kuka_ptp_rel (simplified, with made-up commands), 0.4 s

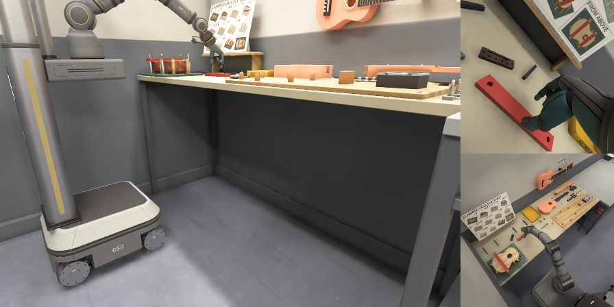R joints 19 51 9 74 6 20 -21, 652 -100 852, 0 0 -100, 100 1 0, 24, tips 13 13 104, 13 64 105, 5 36 62. Torso joints 526. Base. Camera -229 -1298 877, 59 74 -32, 78 -63 -1

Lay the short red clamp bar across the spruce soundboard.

PTP_REL {A1 0.37, A2 3.36, A3 0.35, A4 0.22, A5 -0.01, A6 -3.61, A7 -0.66}
GRIP(24.6)
